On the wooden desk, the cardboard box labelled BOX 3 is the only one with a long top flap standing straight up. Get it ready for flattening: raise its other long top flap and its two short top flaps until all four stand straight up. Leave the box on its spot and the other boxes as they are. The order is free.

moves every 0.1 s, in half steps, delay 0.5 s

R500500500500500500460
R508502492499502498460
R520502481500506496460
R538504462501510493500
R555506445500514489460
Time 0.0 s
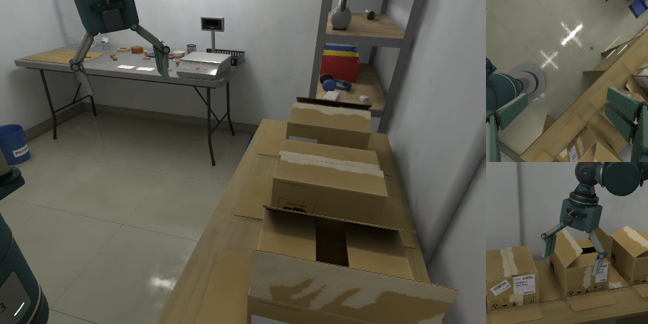C532 R430559434504599516586488549164e315427323

R564506434498518486460
R568504430498520484460
R571504427497520482460
R571504427497518482460
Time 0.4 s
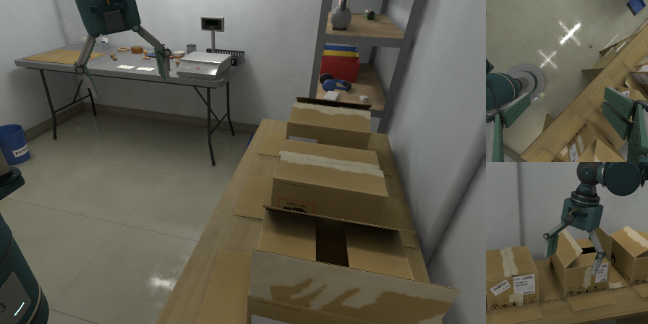C532 R432560432506598516587487548156e314427324

R569502426497518482460
R569502426495520483460
R567502427495522483460
R570502428495520483465
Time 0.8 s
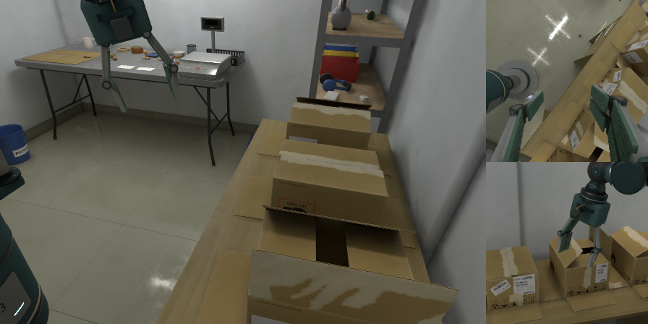C532 R448561416517597516591478535097e308428328

R569502426495520483500
R571504425497522482500
R570504428496522480500
R570506430494522481500
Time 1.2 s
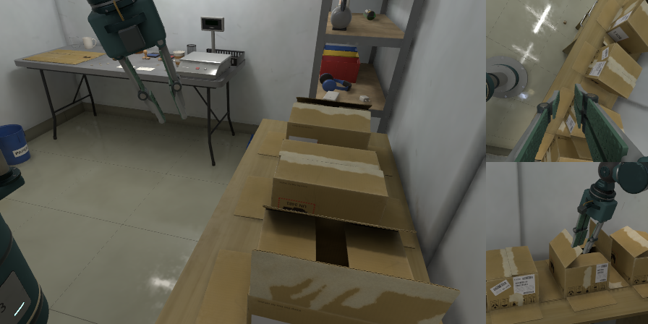C532 R463562400529595514593469522024e305428334

R572506429495522483500
R573510431497522482500
R574512432496524480500
R574516432494524481500
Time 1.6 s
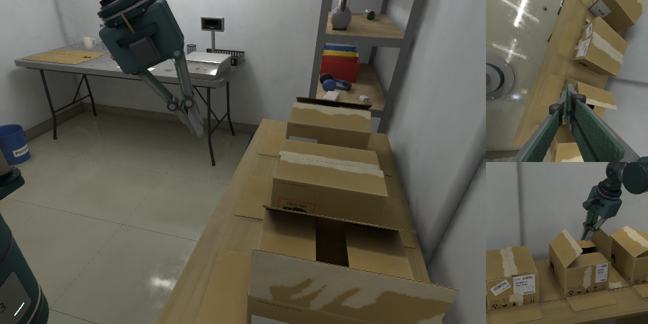C532 R479562384540591509591459508000e308426341

R573520437495522483500
R571524447496520486500
R558524458498514490500
R542518472
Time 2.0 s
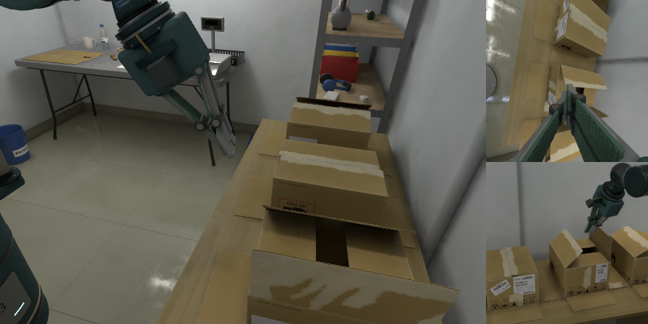C532 R493564370550586503586450496000e317424347

R522510484
R509504496497502499500
hold
hold
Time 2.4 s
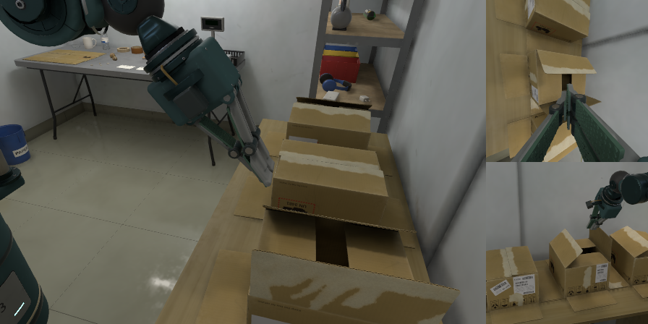C532 R511569355560580493578440482000e333421350

R502502499
R511514500
R523530499498500501500
R540546496
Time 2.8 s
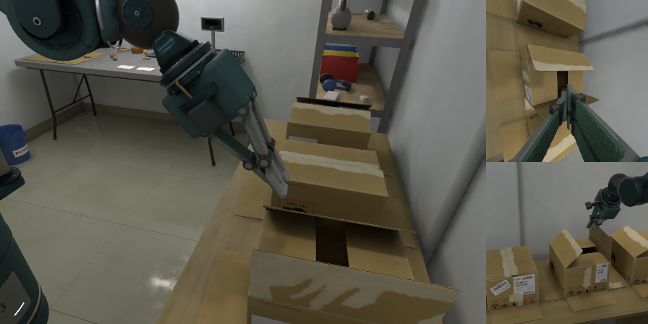C532 R515571352561579492577438481000e342421351

R550560494
R556568494498500501500
R553570493
R551566492497502503500
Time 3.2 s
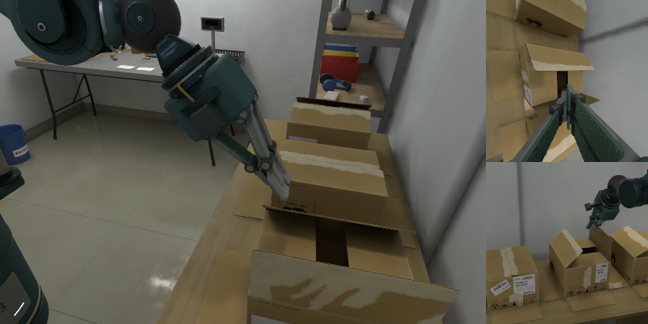C532 R516574352562578491576438482000e344421351

R549562493
R542552496
R533540495
R522524502
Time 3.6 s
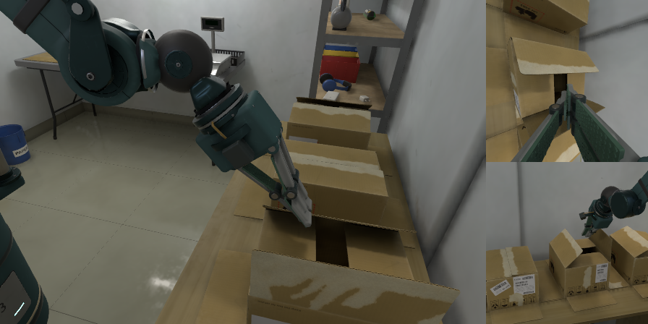C532 R528588351562578490576437483000e366422352

R516510508
R508492520
R510478528
R508464536
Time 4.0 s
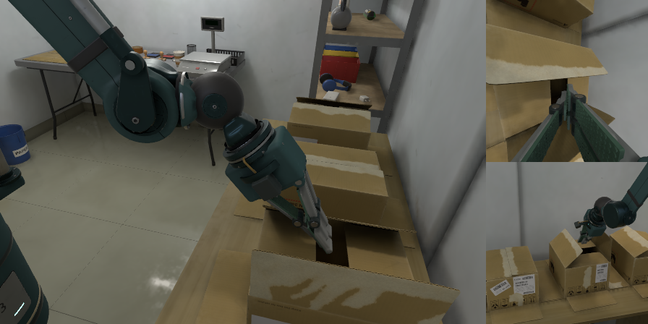C532 R538601349562578489576437483000e389427353

R509458542
R510456554499498498500
R515460563498498496500
R518474568498500496500
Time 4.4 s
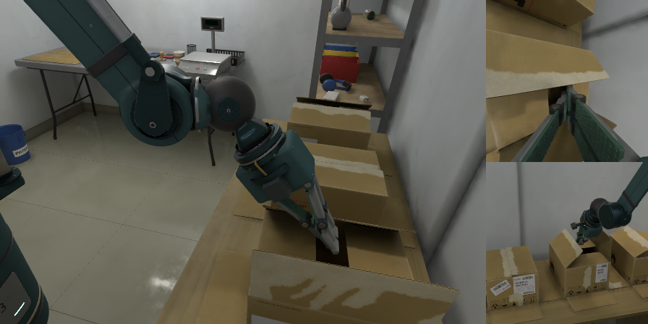C532 R541601352561579489577438483000e394429354

R516486569497500497500
R513496557
R506502536
R501506502
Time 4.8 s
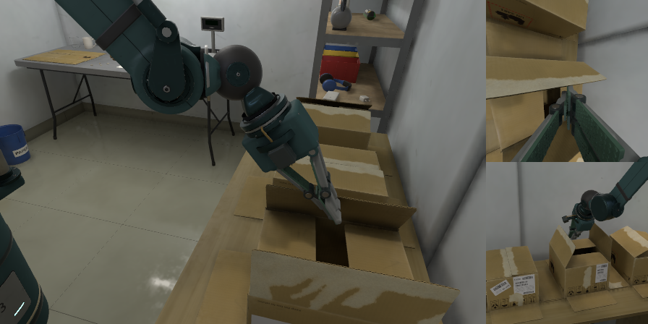C532 R543593361560579488577439483000e388427356

R492506471
R484512442503498501500
R480522426502498504500
R482534421502500506500
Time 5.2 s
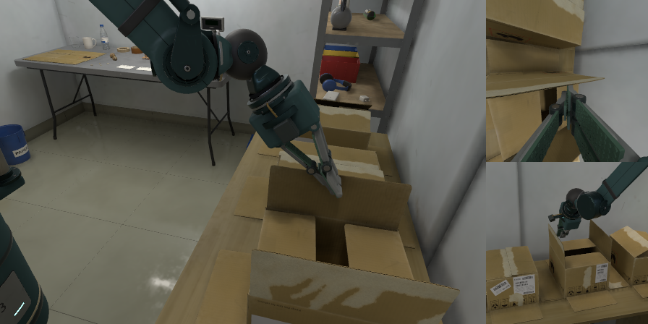C532 R547589376561578486576437484000e388427361

R482542425
R490552430500502506500
R497556441499502507500
R506548463499502507500
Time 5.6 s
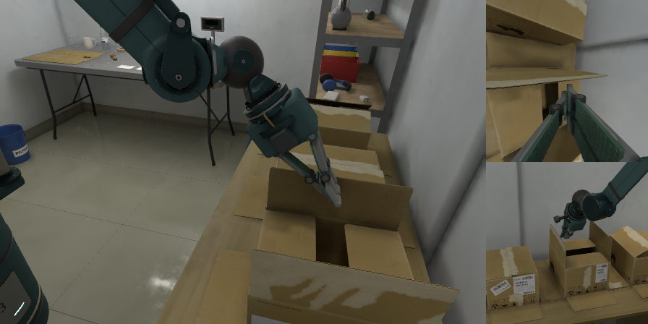C532 R545592368561578487577438485000e388427359

R509534481
R508518492
hold
R498498501499500503500
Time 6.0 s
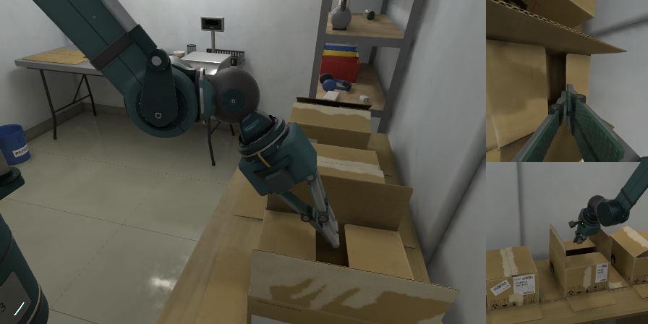C532 R542602352559580489578440484000e393428355

R500500500
hold
R500502500
R506518498
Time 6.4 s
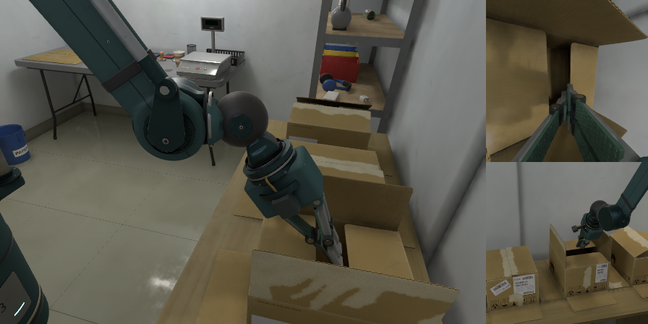C532 R543609348557581488579442483000e402431353

R513534495
R519548494
R519552494501498502500
R518542497
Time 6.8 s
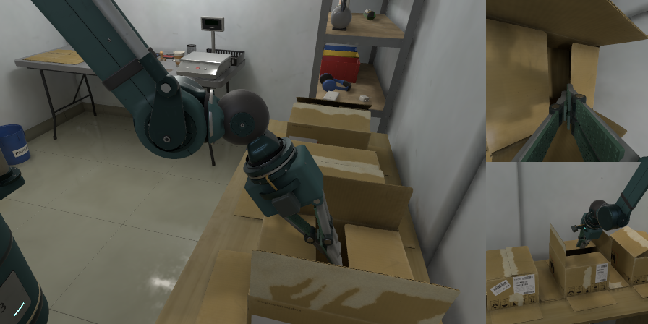C532 R543609348556582488580442484000e402431353

R516524498
R510496498
R507472497500500500500
R506452500
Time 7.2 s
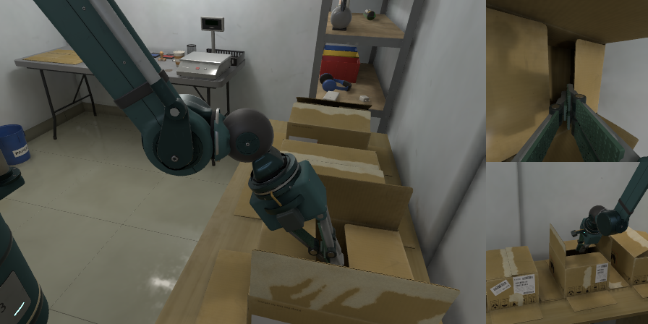C532 R545615347557581488580442484000e410435353

R512444497498500496500
R520436496
R530432494500500494500
R542436491
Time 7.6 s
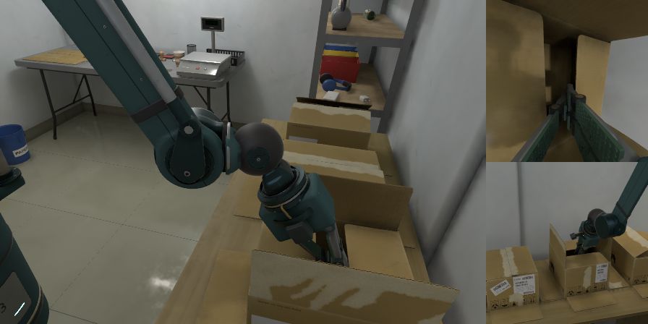C532 R549620346556582489580443484000e416438353

R552440489499500492500
R564450486
R570462486499500492500
R574478486499500492500
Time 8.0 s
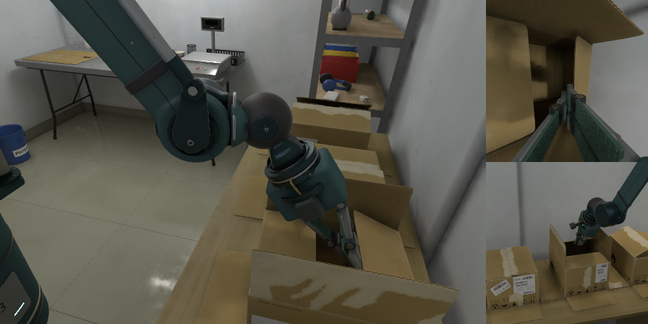C532 R553606345557581488580442485000e407433352

R572490485498500490500
R560500488
R538502493
R506502500501500502500
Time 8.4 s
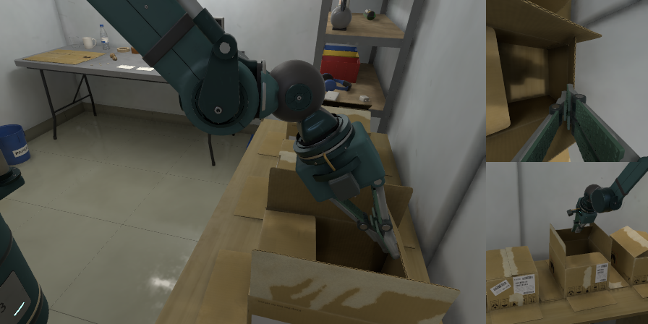C532 R565594343559580488578440485000e403432352

R476500506502500510540
R448498511504500520540
R428498515506500530540
R421500518508500534540
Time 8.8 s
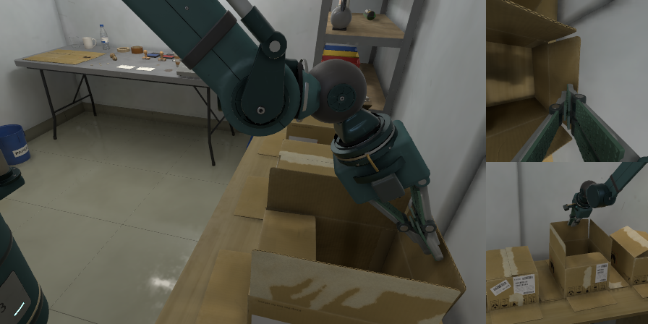C532 R578592340561578488576437485000e411435351

R419506519506500536540
R417508519507500538540
R418510521508500540540
R422514522508500540540
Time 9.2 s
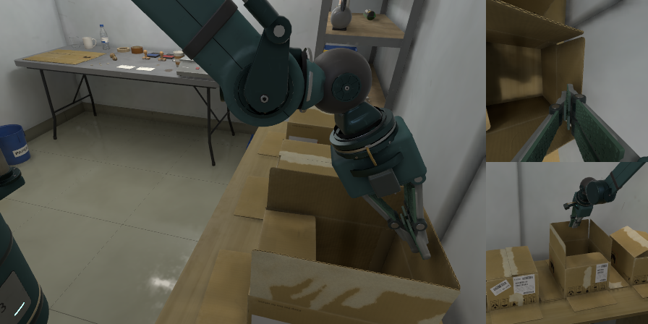C532 R571592341553584489583446484001e409434351

R426516520508500540540
R430520518509500542540
R436522518509500542540
R443524515508500540528
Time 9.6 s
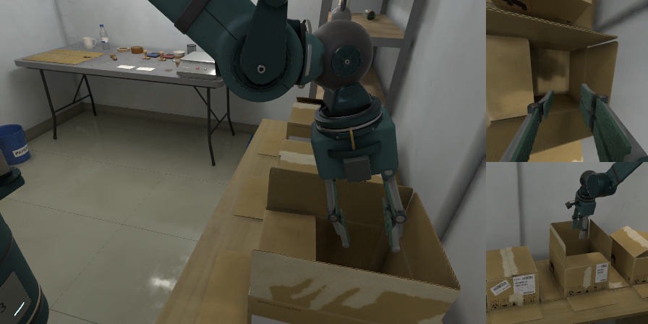C532 R553594346529595494594470482072e403432351

R449524513508500540500
R459526511508500540500
R469524509507500538500
R481520506506500530500
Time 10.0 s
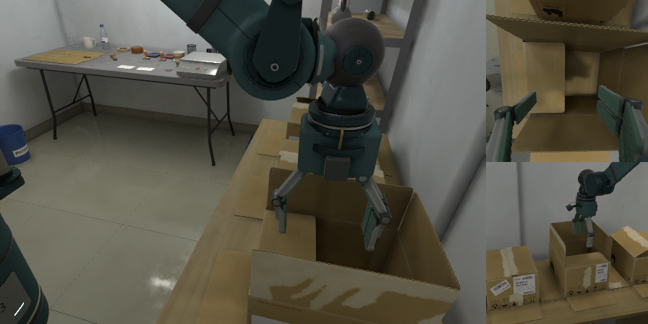C532 R536597350502600500598498481146e405433351

R490516502505500522500
hold
R500502500
R498498501499500503500
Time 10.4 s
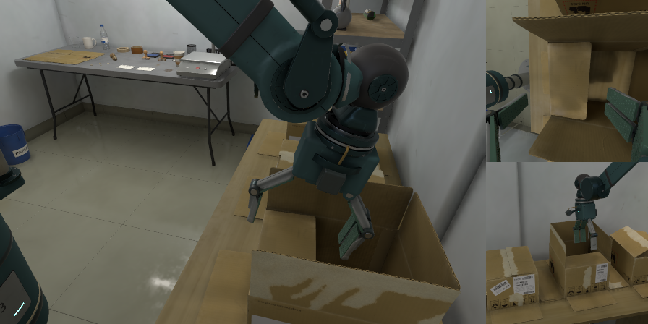C532 R526603353476597505595525481164e415438351

hold
R500504500
R494518502
R488534503
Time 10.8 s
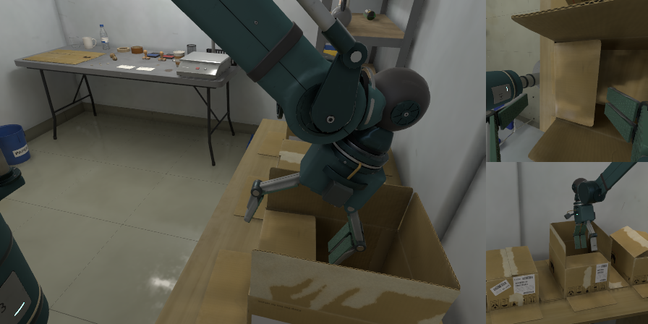C532 R524606353464593507591537482164e425443350

R480548504
R478558505
R481554506
R483540505
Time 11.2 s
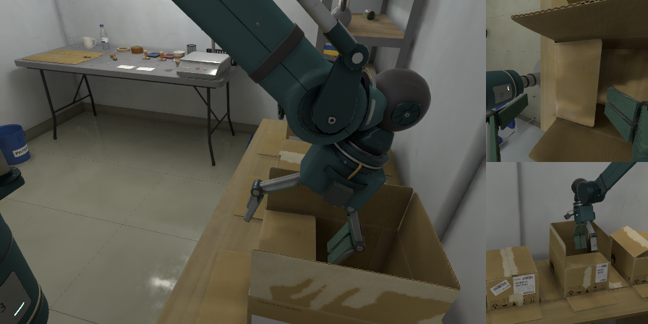C532 R524606354463593507591538482164e426443350

R484514504
R489490500
R494470500
R496458500
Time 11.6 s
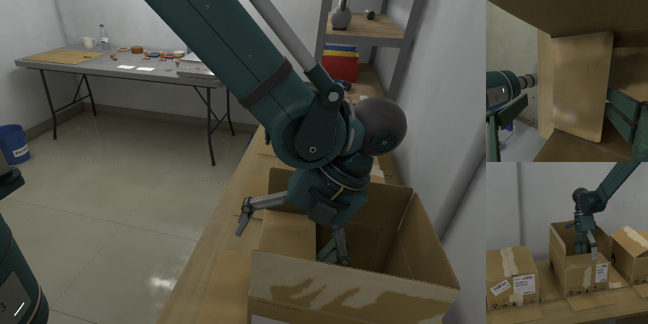C532 R519618355463593507591537482164e429446351

R496448500
R494442500
R482438503500500496500
R469438504499500492500
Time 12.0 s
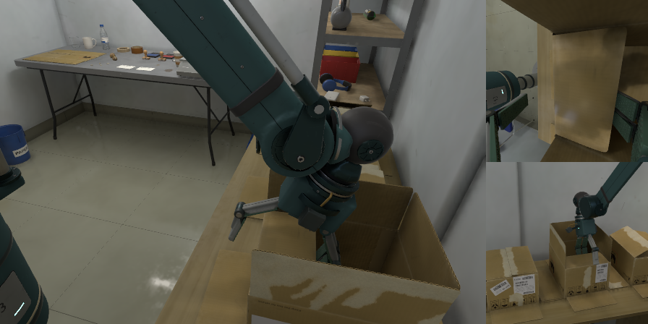C532 R516619355463593507591537482164e430446351

R457448505498500484500
R451460507497500477500
R437468511496500474500
R434482512495500472500
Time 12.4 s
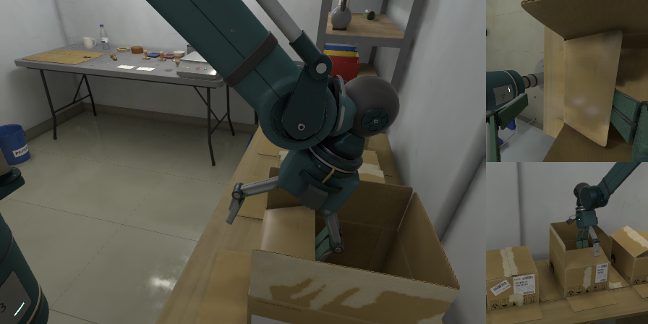C532 R516609355463593507591537482164e422441351

R429492512493500473500
R431504511494500476500
R444510510498500479500
R462510507498500486500
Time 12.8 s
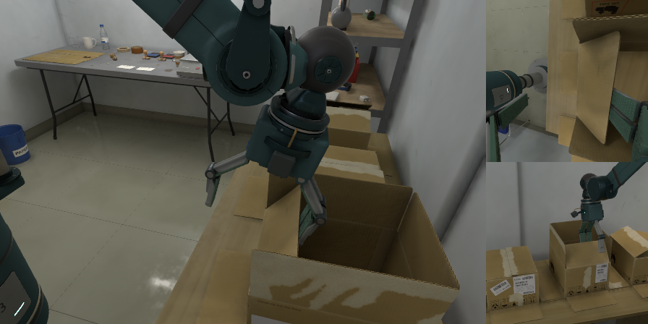C532 R505596357477597505595523481164e401431352

R478508505499500492500
hold
hold
R500500500
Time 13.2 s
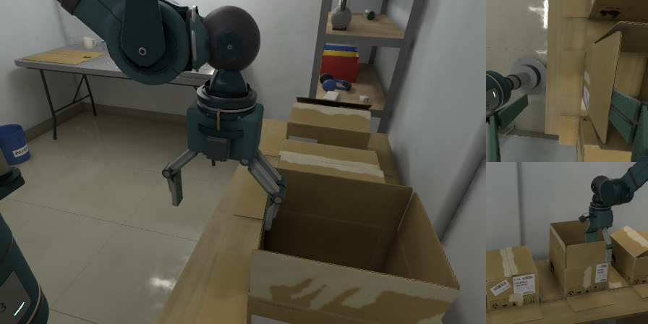C532 R492595359495600500598505481164e374423353

hold
R506494498499500498500
R517484495500500496500
R520468496499502487500
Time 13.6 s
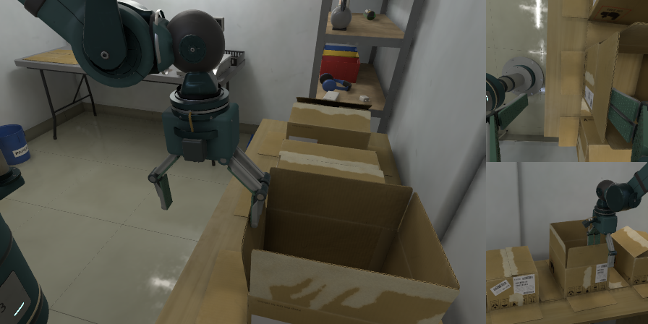C532 R486597360504600499598496481164e365422353

R521452498496502476500
R509436501493500468500
R500428504492500466500
R489422509494500466500
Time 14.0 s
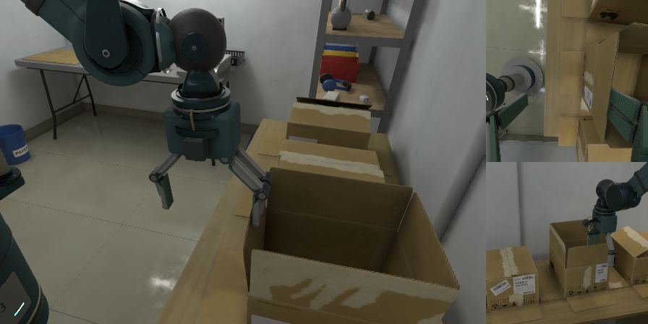C532 R487596360504600499598496481164e364422353

R484422513495498467500
R478422516494498470500
R475422517495500472500
R469420519497500473500
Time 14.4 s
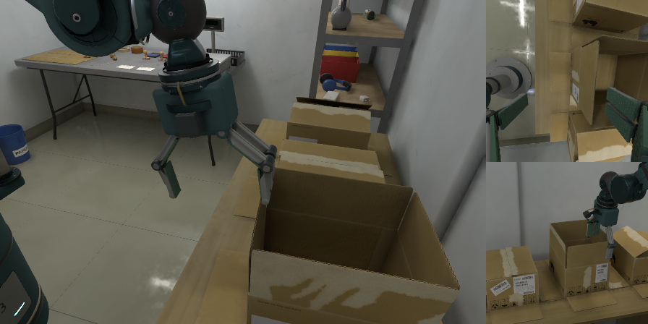C532 R491584360521598496596479481164e350421352

R472430520497500477500
R478448516498498484500
R489470509500498489500
hold
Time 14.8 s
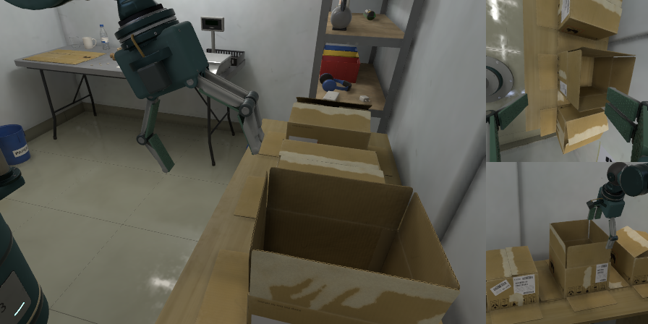C532 R487566363541591491589458482164e320423347

R501500502
hold
hold
hold
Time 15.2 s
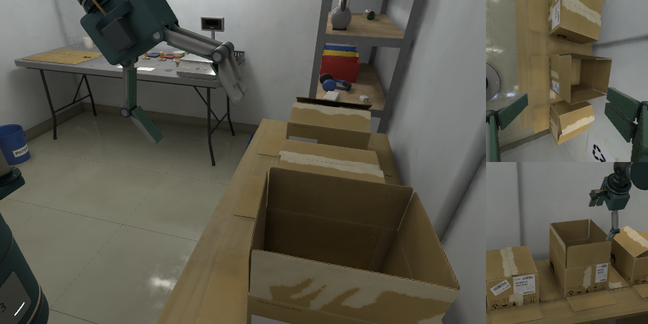C532 R481552366553584489583446484164e298430339

hold
hold
hold
hold
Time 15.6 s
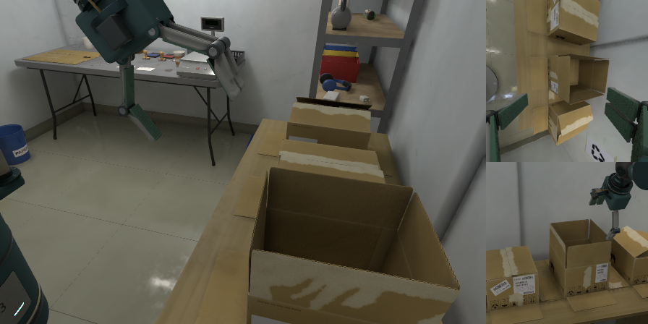C532 R481551366554583490582445484164e295431339

hold
hold
hold
hold
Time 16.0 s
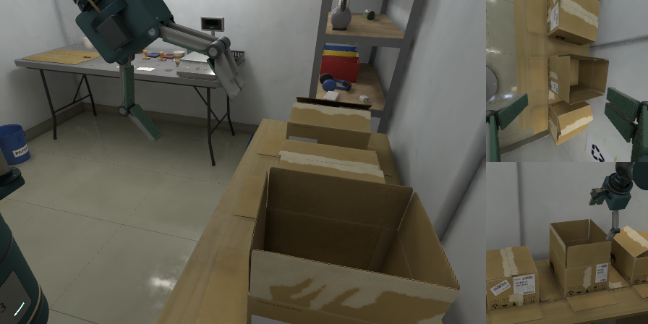C532 R481551366554583490582445484164e295431339

hold
hold
hold
hold
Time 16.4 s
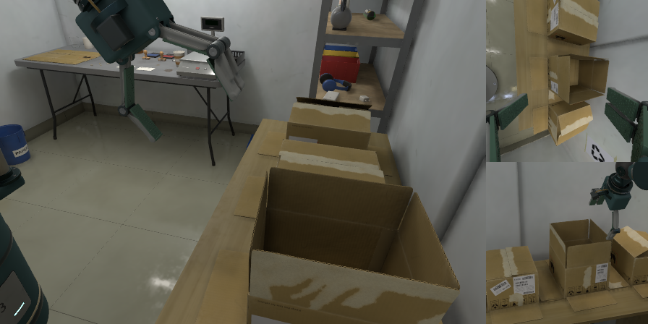C532 R481551366554583490582445484164e295431339

done
